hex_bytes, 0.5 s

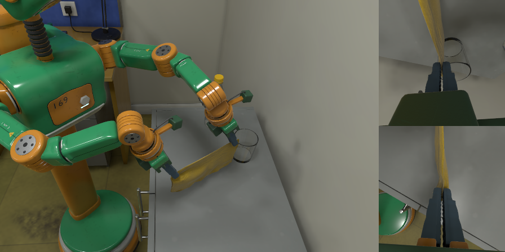R -13 599 446, 37 91 21, 50 -1 -86, 3. L 158 599 567, 39 89 23, -51 0 86, 3. Camera 738, 3 69 72, 100 -5 0

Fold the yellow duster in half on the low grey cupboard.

7FA7FE7F1800800800F46800800800800800800EE2
